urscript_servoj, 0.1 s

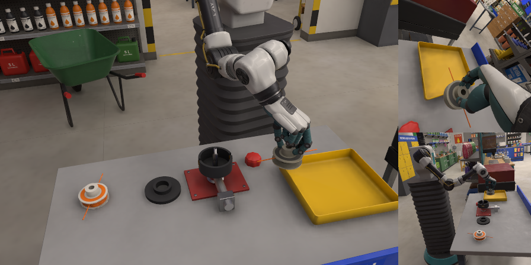R joints 31 2 88 23 -88 -30, 574 -182 135, 0 0 -100, 81 58 0, 24, tips 15 25 124, 24 63 125, 6 65 125, -10 43 55, -22 42 51. Torso joints 453. Base. Camera 1110 -629 638, -77 29 -56, 38 93 -3
servoj([0.5479, 0.0387, 1.5339, 0.3986, -1.5372, -0.5315])
rq_move(190)
set_thumb([0.015, 0.025, 0.124])
set_index([0.024, 0.063, 0.125])
set_middle([0.006, 0.065, 0.125])
set_ring([-0.010, 0.043, 0.055])
set_little([-0.022, 0.042, 0.051])
set_torso([0.453])
set_base([0.000, 0.000, 0.0000])

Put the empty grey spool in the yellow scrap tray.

servoj([0.6042, -0.0748, 1.3866, 0.2864, -1.4425, -0.5515])
rq_move(229)
set_thumb([0.018, 0.048, 0.117])
set_index([0.022, 0.051, 0.121])
set_middle([0.006, 0.053, 0.120])
set_ring([-0.010, 0.044, 0.055])
set_base([0.000, 0.000, 0.0001])
